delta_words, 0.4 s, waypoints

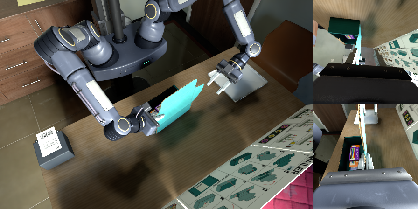R 30 685 379, 65 55 53, 63 0 -78, 3. L 276 689 530, -65 54 -53, 63 0 -78, 50. Base. Camera 847, 2 85 53, 100 -2 0

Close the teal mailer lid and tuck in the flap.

R right 0 tipaway 0 close 2 L left 30 near 19 tipaway 0 B500500500
